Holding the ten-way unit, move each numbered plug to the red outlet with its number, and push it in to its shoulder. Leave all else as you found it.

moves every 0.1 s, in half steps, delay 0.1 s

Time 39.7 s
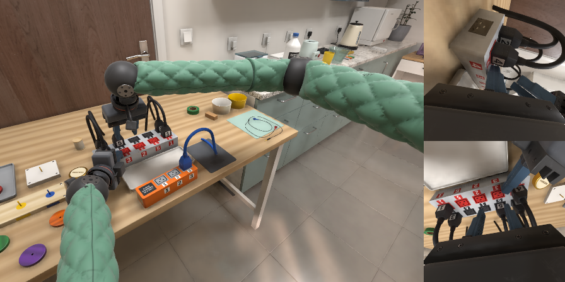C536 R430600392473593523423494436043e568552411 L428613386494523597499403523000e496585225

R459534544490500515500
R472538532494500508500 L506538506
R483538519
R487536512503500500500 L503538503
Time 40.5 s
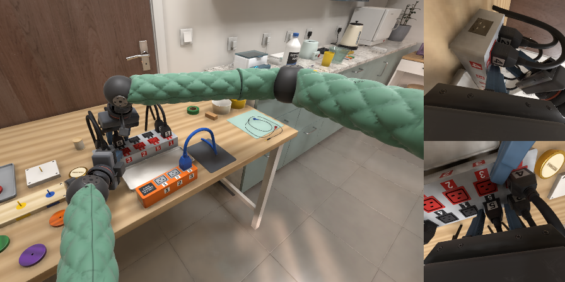C536 R422611401469593521423489437043e564557409 L428613386494523597499403523000e496585224

R501500499
R500500500502500496500
R501500501503500494500
R501500501504500496500
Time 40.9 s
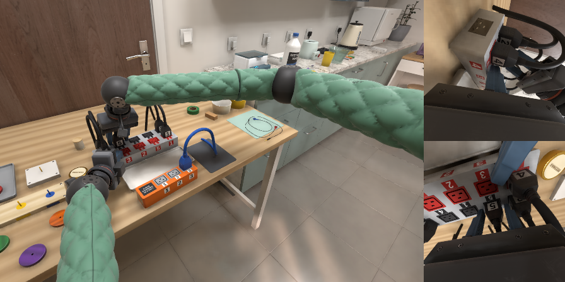C536 R422612401472593523423492436043e562557408 L428613386494523597499403523000e496585225

R501500501504500496500
R500500500504500496500
R499500499504500496500 L504538504
R500500500504500496500
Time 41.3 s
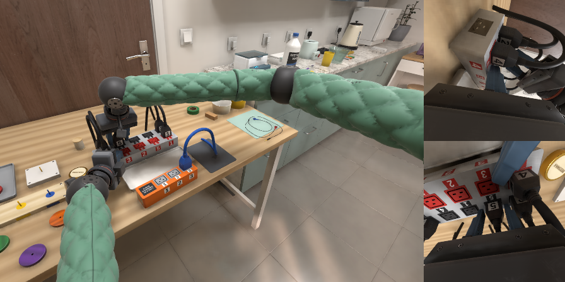C536 R422612401474593525423496436043e561557408 L428613386494523597499403523000e496585225

R500502500504500496500
R500502500504500496500
hold
hold
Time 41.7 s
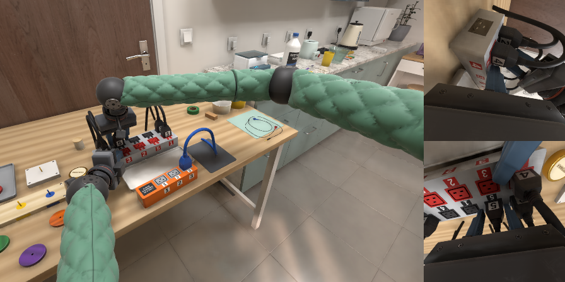C536 R422612401476593527423499436043e560557407 L428613386494523597499403523000e496585225

R500502497501502499477
hold
hold
hold
hold
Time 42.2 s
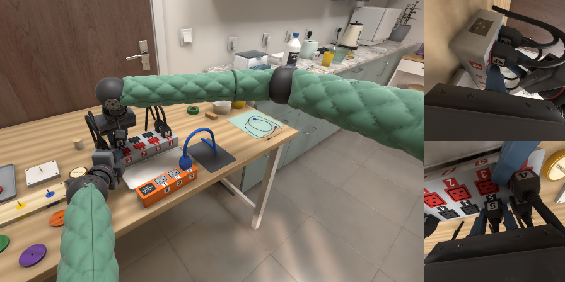C536 R422612401476593527423499436033e560557407 L428613386494523597499403523000e496585225

L503538503
R501500499
R501496499
R501492499
R501486499
R501480499
R501474499
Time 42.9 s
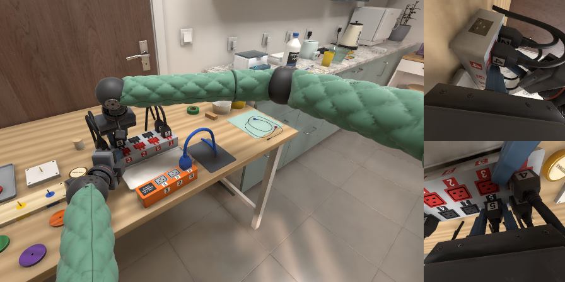C536 R422612401476593527423499436033e560557407 L428613386494523597498403523000e495585224

R501468499
R501462499
R501462499e489486497
Re487492495
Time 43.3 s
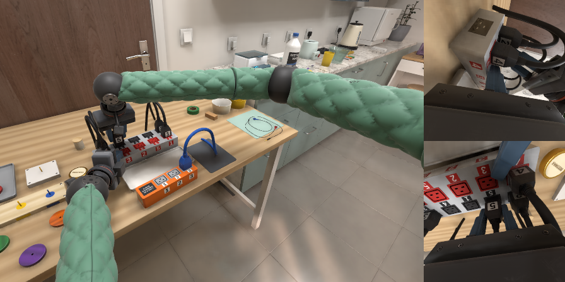C536 R422606401477593528423499436033e560555407 L428613386494523597499403523000e496585224

R500500500
R500504500 L504538504
hold
hold
hold
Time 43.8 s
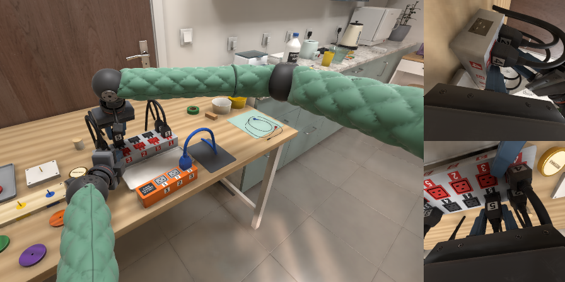C536 R422606401477593528423500436033e559554407 L428613386494523597499403523000e496585225

R501502499 L503538503
hold
hold
R501496501
R506482503
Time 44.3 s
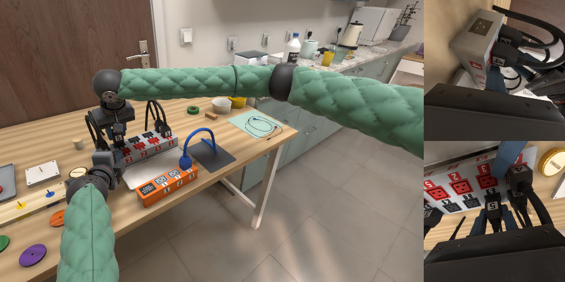C536 R422606401477593528423500436033e559554407 L428613386494523597499403523000e496585225

R511464506
R524446513
R538442522
R559458538 L504538504
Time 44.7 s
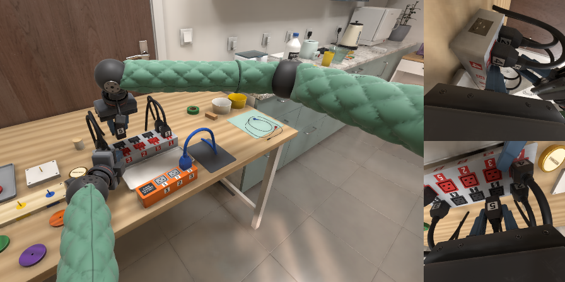C536 R427597404477593528423500436033e564551410 L428613386494523597499403523000e496585225

R574484551
R581504550
R581514538
R564530503
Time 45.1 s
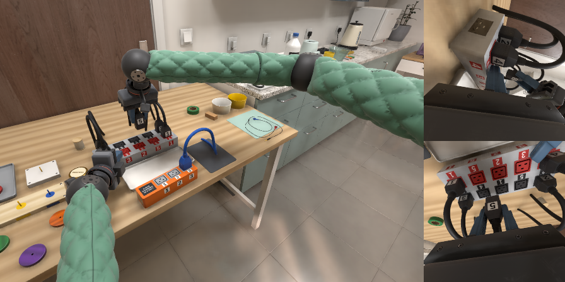C536 R443597414477593528423500436033e581548415 L428613386494523597499403523000e496585225

R546542473 L503538503
R526544469
R512534486 L501538501
R504520496
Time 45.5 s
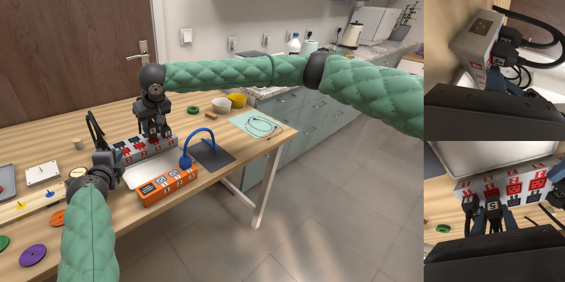C536 R450606410477593528423500436033e587548416 L428613386494523597499403523000e496585225

L503538503
hold
R501498499 L504538504
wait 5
R499496499
hold
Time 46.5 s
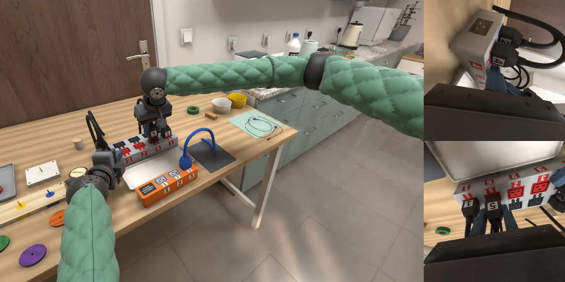C536 R450607410477593528423500436033e587548416 L428613386494523597499403523000e496585225

hold
L503538503
hold
R501498499
R502500496501498499500
hold
R501502499
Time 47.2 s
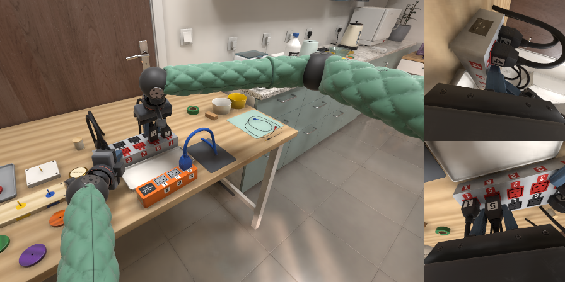C536 R450607409477593528423501436033e586548416 L428613386494523597499403523000e496585225

R500506500
R500510500
R501514499
R501518499
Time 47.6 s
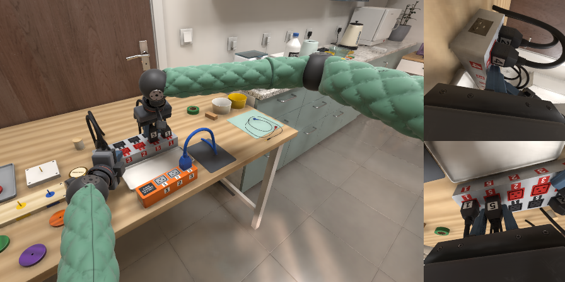C536 R450608409477593528423501436033e586549416 L428613386494523597499403523000e496585225

R500520500
R500526500
R500532500e486504497
R500538500
